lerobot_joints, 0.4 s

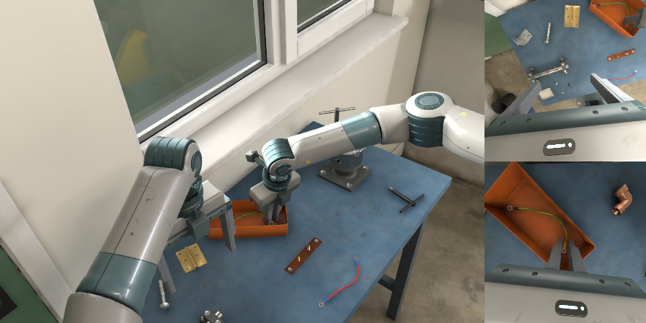R joints 85 8 -98 69 -102 75 -115, 740 9 20, 20 -1 -98, -3 -100 0, 16. L joints 106 50 -93 103 102 -97 53, 590 303 244, 0 0 -100, 0 -100 0, 128. Torso joints 659. Camera 129 487 903, 63 -42 -65, -62 -78 -9
{"right_j1.pos": 85.5, "right_j2.pos": 7.9, "right_j3.pos": -98.3, "right_j4.pos": 68.9, "right_j5.pos": -101.7, "right_j6.pos": 74.9, "right_j7.pos": -114.7, "right_grip.pos": 12, "left_j1.pos": 106.1, "left_j2.pos": 50.2, "left_j3.pos": -92.6, "left_j4.pos": 102.5, "left_j5.pos": 102.2, "left_j6.pos": -97.3, "left_j7.pos": 53.0, "left_grip.pos": 100, "t1.pos": 658.5}

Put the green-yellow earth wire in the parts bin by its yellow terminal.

{"right_j1.pos": 87.9, "right_j2.pos": 8.3, "right_j3.pos": -97.2, "right_j4.pos": 70.0, "right_j5.pos": -100.1, "right_j6.pos": 77.1, "right_j7.pos": -114.7, "right_grip.pos": 12, "left_j1.pos": 106.2, "left_j2.pos": 50.2, "left_j3.pos": -92.5, "left_j4.pos": 102.6, "left_j5.pos": 102.2, "left_j6.pos": -97.3, "left_j7.pos": 53.0, "left_grip.pos": 100, "t1.pos": 658.6}
